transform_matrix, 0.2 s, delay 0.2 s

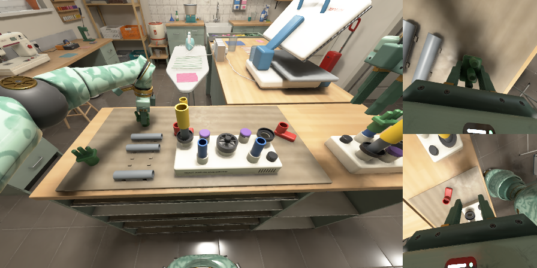R 414 -387 255, -8 1 -100, -98 19 8, 38. L 634 237 46, -6 25 -97, 97 25 0, 36. Base. Camera 165 -3 428, 69 -2 -72, -3 -100 0
right matrix: -0.187 -0.979 -0.076 0.414 -0.982 0.187 0.008 -0.387 0.006 0.076 -0.997 0.255; gripper: 0.038
left matrix: -0.239 0.969 -0.064 0.634 0.936 0.247 0.251 0.237 0.259 0.000 -0.966 0.046; gripper: 0.036
base: 0.000 0.000 0.000

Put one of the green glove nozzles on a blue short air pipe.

right matrix: -0.187 -0.979 -0.076 0.413 -0.982 0.187 0.008 -0.387 0.006 0.076 -0.997 0.255
left matrix: -0.239 0.969 -0.064 0.634 0.936 0.247 0.252 0.237 0.260 0.001 -0.966 0.061; gripper: 0.030
